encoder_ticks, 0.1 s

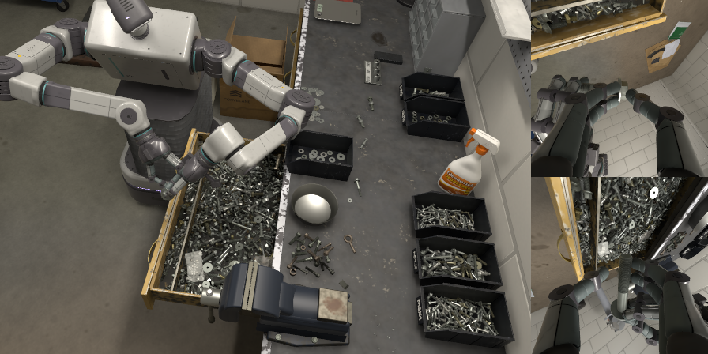R joints 133 12 -99 109 65 -50 14, 641 216 227, 43 56 -71, -27 83 50, 29, tips 0 -24 145, 12 23 146, -12 23 146. L joints 109 63 -65 91 -67 76 15, 698 228 276, 26 -61 -75, 91 -9 39, 7, tips 0 17 146, 12 -6 146, -12 -7 146. Torso joints 39. Camera 1351 499 1297, -59 -1 -81, -12 99 8
3558,2185,927,3289,2787,1475,2204,29,0,-24,145,12,23,146,-12,23,146,3292,2768,1308,3089,1282,2910,2214,7,0,17,146,12,-6,146,-12,-7,146,39

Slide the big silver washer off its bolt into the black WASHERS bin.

3563,2179,944,3275,2840,1460,2200,16,0,-13,142,12,14,144,-12,14,144,3292,2768,1308,3089,1282,2911,2215,0,0,-12,130,12,16,132,-12,18,133,39
